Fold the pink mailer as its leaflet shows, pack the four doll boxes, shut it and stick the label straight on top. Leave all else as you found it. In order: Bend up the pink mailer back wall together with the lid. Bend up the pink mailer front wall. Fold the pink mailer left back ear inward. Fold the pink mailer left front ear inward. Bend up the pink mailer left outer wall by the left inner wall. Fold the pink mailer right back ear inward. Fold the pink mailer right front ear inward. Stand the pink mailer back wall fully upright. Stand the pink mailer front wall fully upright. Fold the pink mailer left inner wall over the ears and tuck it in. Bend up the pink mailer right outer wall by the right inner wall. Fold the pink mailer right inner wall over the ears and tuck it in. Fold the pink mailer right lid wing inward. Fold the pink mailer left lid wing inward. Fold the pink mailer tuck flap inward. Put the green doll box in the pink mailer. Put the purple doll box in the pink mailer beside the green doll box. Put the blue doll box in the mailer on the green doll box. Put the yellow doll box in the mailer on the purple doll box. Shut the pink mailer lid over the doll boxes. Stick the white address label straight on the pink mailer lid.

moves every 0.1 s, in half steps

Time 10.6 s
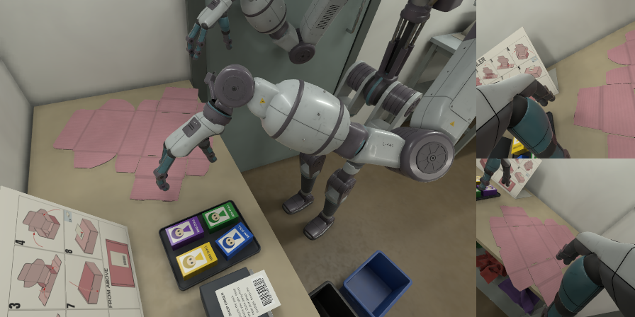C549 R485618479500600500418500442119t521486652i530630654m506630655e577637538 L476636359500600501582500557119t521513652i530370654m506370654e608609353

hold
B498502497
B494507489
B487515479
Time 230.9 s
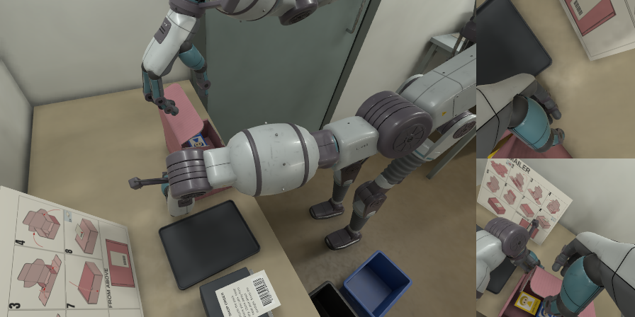C549 R478590367525596513414528457052t522522653i530594654m505594654e544567464 L460654360461544581481410539019t521462653i530422654m506423654e588592358

hold
hold
R469530489501498497500 L502506514
R442558480 L506512530500498500500
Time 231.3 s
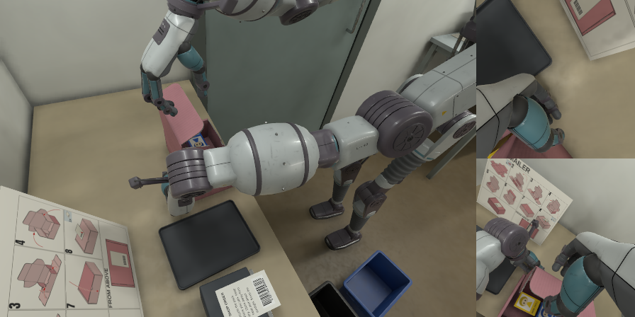C549 R476592366525596513415528456052t522522653i530594654m505594654e544566462 L461654361461544581481410539018t521462653i530422654m506423654e588593359

R446568483503500497500 L510514530
R466560490501500497500 L512508519
R496546502 L507498508
R525538514 L506498504
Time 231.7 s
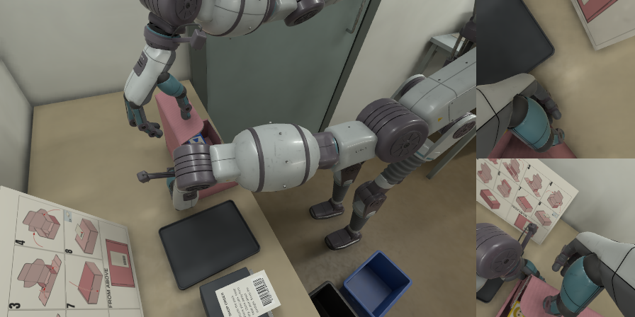C549 R469606364528595514416531456052t522522653i530594654m505594654e546568458 L463656365460544580481410539018t521462653i530422654m506423654e592599361

R540530523
R542524524
R542526524
R541530520501500502500t499500500
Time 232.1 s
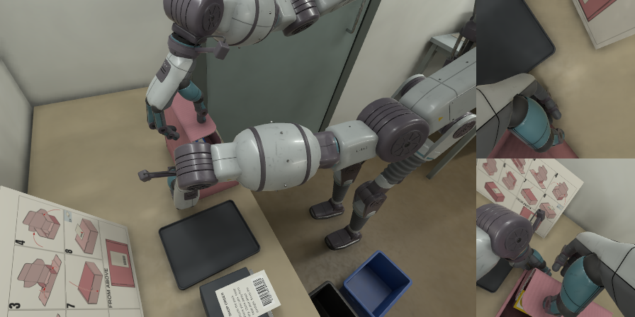C549 R477611369527595514415530456052t522522653i530594654m505594654e548577466 L463656366460544581481410539018t521462653i530422654m506423654e592599361

R538534519499500503500
R536538520498500505500e513544547
R534544519496500510500 L500500500
R531544518492500516500
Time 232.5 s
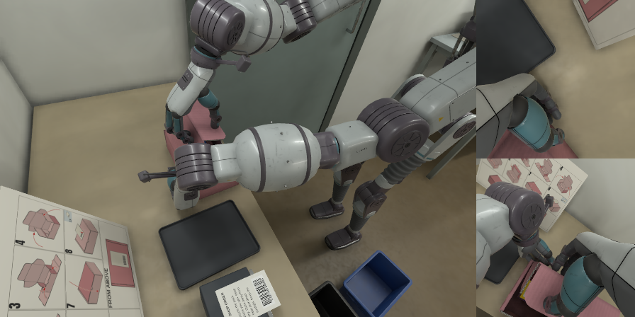C549 R485618373521597512414524456052t521521653i530594654m505594654e551587476 L463656365460544581481410539018t521462653i530422654m506423654e592599361

R528544515488500522500
R523540514485500528500
R521536513484500530500m501500500
R519534514485500532500i500500501
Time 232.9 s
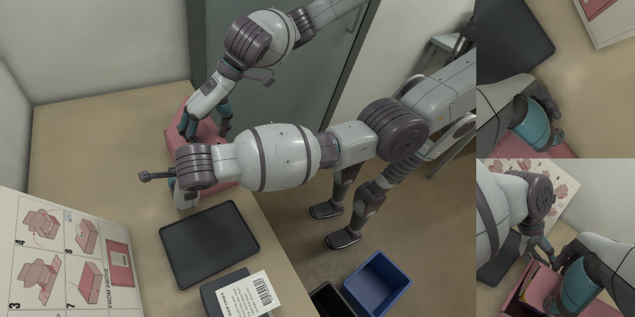C549 R490626375502600501411502454054t521520653i530594654m506595654e558600489 L463656366460544581481410539018t521462653i530422654m506423654e592599361

R517536510485500532500
R515536509484500530500
R513536510484500530500
R512534508486500529500t500502499i500499499m499500500e541540548
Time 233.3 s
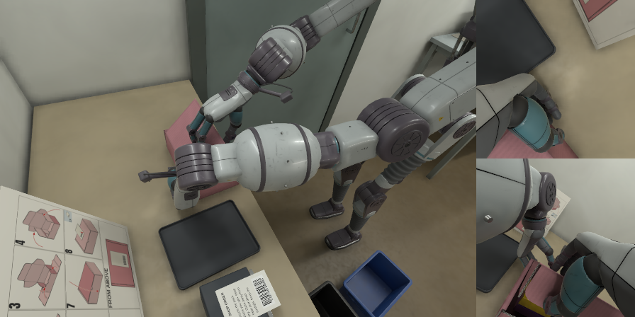C549 R493632377479597489413477456054t521520653i530595655m506595654e567611501 L463656366460544581481410539018t521462653i530422654m506423654e592599361

R506524504491500521500
hold
R496504500t500502500
Rt500504500i500497500m500499500
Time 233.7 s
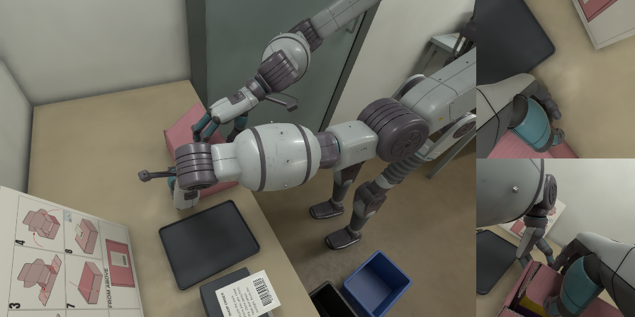C549 R494635377471594485416467457053t521521653i530594654m505595654e570614505 L463656366460544581481410539018t521462653i530422654m506423654e592599361

Rt500506500i500496500
Rm500498500
Lm500499500
Rt500505500i500496500m500498500 L501502502
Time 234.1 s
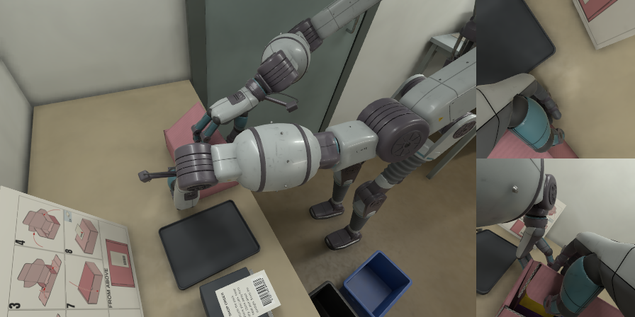C549 R494635377471594485416467457050t521523653i530593655m505594654e570614505 L463656366460544581481410539019t521462653i530422654m506423654e592599361

Rt500504500i500497500
Rt500502500
Rt500501500i500498500m500499500
Ri500499500
R504510500498498505500t500501500 Lm500500501
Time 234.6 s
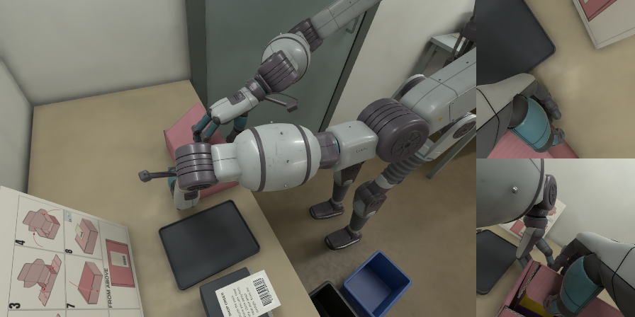C549 R494635377471594485416467457050t521522653i530593655m505594654e570614505 L463656366460544581481410540019t521462653i530422654m506423654e592599361

R515524505493498516500t500501500i500499500m500501500
R523528508492500516500t500502500m500499500
R522520506t500504500i500497500
R516510502t500503500i500497500m500498500
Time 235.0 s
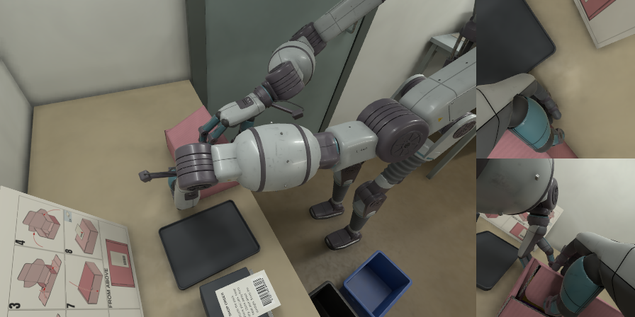C549 R498639379463591481420458458054t521521654i530595655m505596655e576620509 L463657366460544581481410539019t521462653i530422654m506423655e592600361

R512508502t500501500i500499500m500499500
R512510502501500497500t501500500i500500499 Lm500500499
R512510504t501500500m500500499
R512512504502500495500t500501500i500499500
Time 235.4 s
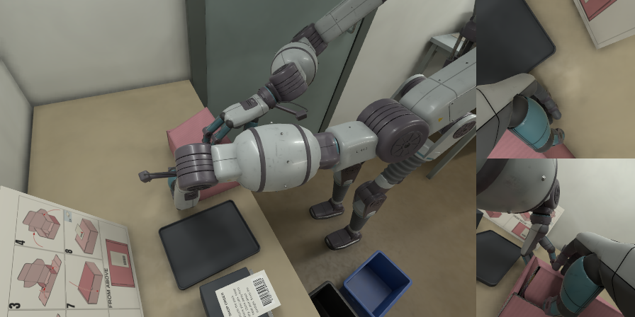C549 R500640379463591481419458458058t521518654i530597655m505598655e578621510 L463657366460544581481410539019t521462653i530422654m506423654e592600361

R510514504505500491500t500501499i500499500
R508516503504500490500t500499499i500501500m500500499
R508520503506500489500t500498500
R508522503506500489500i500502500
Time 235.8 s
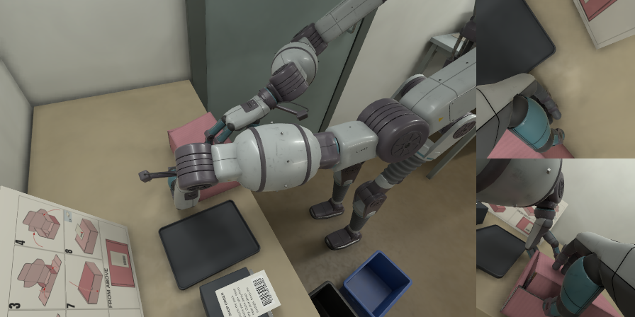C549 R503643380469594484417465457061t521518653i530598655m505600654e578620510 L463656366460544581481410539019t521462653i530422654m506423654e592600361

R505522502504500490500t500498500m500498500e490492497
R503520501504500490500t501500500e490492497
R501516502i500499500m500497500
R500512500503500497500t500501500
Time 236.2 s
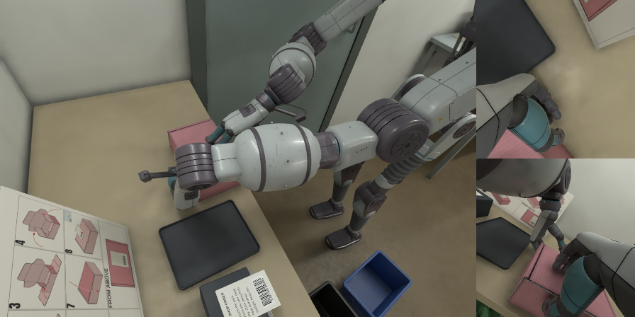C549 R504647380474596487415471456063t522517653i530599655m505601654e576619509 L463656366460544581481410539019t521462653i530422654m506423654e592600361

R500510500501500497500m501496500
hold
hold
hold
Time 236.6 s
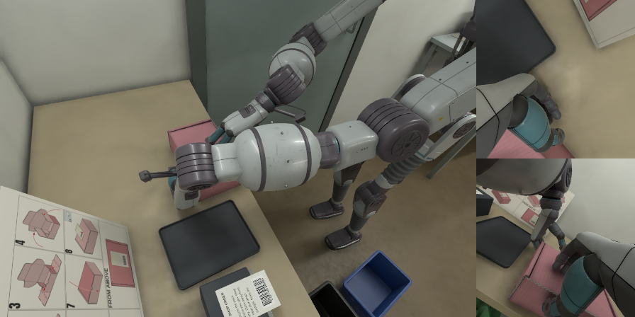C549 R504648381475596487415472456061t521517653i530598655m506600654e576620509 L463656366460544581481410539019t521462653i530422654m506423654e592600361

hold
Rm500496501
hold
hold
R500508500m500496500 L497500499
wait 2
Rm500495500
hold
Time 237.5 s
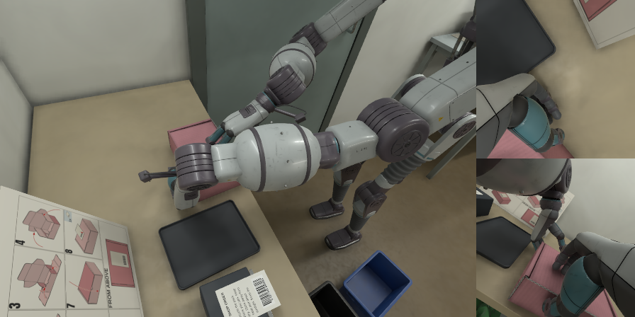C549 R504648381474596487415471456061t521517653i530598655m505599655e577620509 L463656366460544581481410539019t521462653i530422654m506423654e592599361

R500504500 L501496493
R500478504m501495499 L511480463500498500500
R496450510502498495500t500502500i500498500m501495499 L522462433500496500500
R467432520511484485500m501499500 L534446424
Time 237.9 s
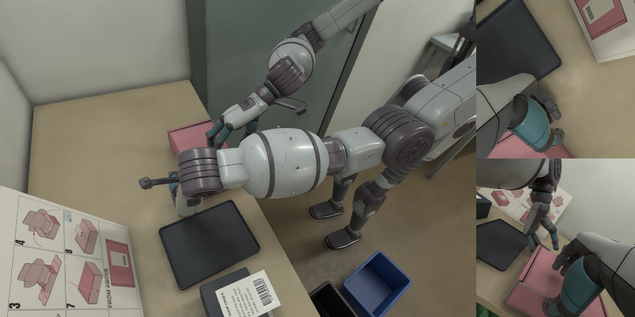C549 R503641382477597488415474453058t521518653i530597655m506595654e575618510 L466650356458544580480410539019t521462653i530422654m506423654e594601357

R437436532521470472500t500508499i500495499m500498499 L540442430
R417438540527462465500t500502500i500497500m500498500 L540444434e533504443
R413440542526460463500t500504500i500495500m500496500 L539444437500500500500i500499500m500499500e536500434
R419442535519458468500t500503500i500496500m500496500 L544450443493504503500e540508445
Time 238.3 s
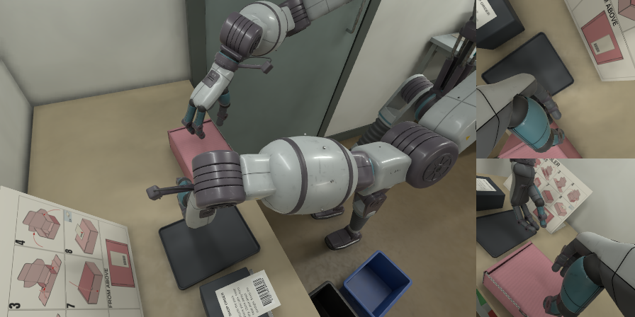C549 R487629391501600505430504429049t521523653i530592655m506592654e556597510 L475638342458545579480411541019t521462653i530422654m506422654e602603346

R432448530512456478500t500504500i500495500m500496500 L548454454481512508500t500503500i500498500m500497500
R440454533503452490500t500504500i500495500m500496500 L554460467464520517500i500497500
R441456535492450501500t500503500i500496500m500496500 L557462477451526522500i500498500
R445460535487448505500t500504500i500496500m500496500 L559468487445528525500t500504500i500496500m500497500
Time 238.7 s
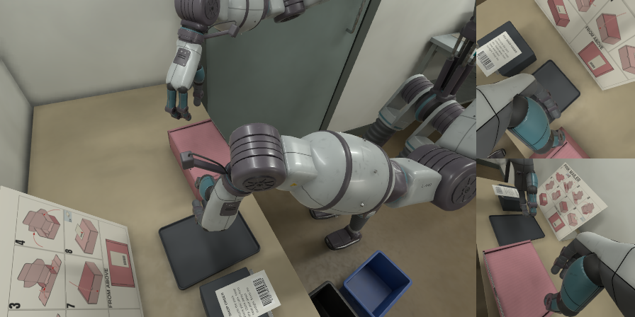C549 R474619398504600507460508409039t522527653i530586654m506587654e548584507 L487630335462562568499426567025t521464653i530419654m506420654e615609336

R452464530487448505500t500504500i500496500m500496500 L558470489443528525500t500502500i500498500
R453468528487448505500t500504500i500496500m500496500 L559476487443528525500t500505500i500496500m500495500
R456472524487450505500t500504500i500497500m500496500 L559476487444530527500t500502500i500498500m500498500
R474482515493470503500t500504500i500498500 L560476488444530527500t500505500i500495500m500496500e601508440
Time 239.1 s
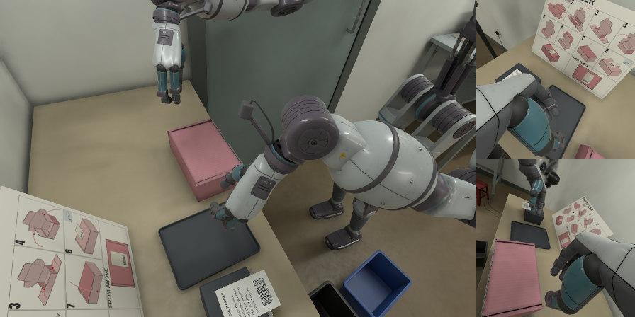C549 R464612403500600498496498400030t522532653i530582654m506582654e544577504 L500625331460580545527464589033t521469653i530415654m506415654e634614326

R491494506498490501500t500502500m499500500 L556478490449528523500m500496500
Rt500508499i500494499m500498500 L537486496469518515500
Rt499500500i500499500m500500501 L513496499490506506500
Rt500501500i500499500m500499500
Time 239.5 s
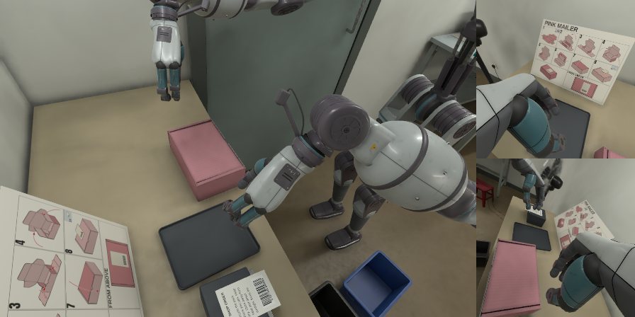C549 R464612404500600498498498400023t522536653i530579654m506581655e544576503 L507622330456584533539485591040t521472653i530412654m506411654e648615318

Rt500498500i500503500m500501500
Ri500502500
hold
L502498499
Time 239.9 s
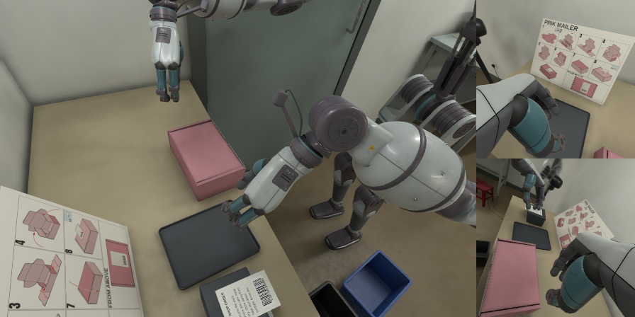C549 R463612404500600498497498400026t521535653i530581654m506581654e544576503 L506622330457584533539484591040t521472653i530412654m506411654e647615318

R503500501 L502500499
hold
hold
hold
hold
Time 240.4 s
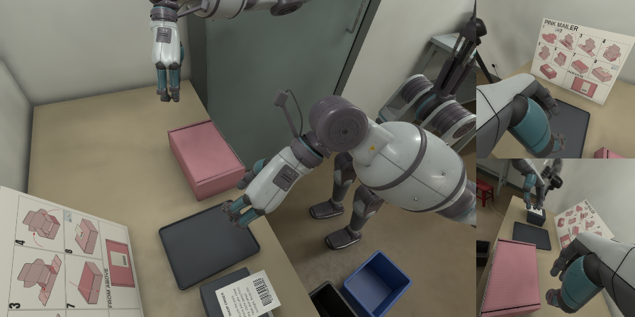C549 R464612404500600498497498400026t521535653i530581654m506581654e544576504 L507622330457584533539484591040t521472653i530412654m506411654e648615318

Lt501502501i500498501m500501500
Lt500510502i498488502m500510495
L500500500t500523503i495473502m501526475
Lt500530500i493470499m502532451
Lt501529497i494474496m502521452
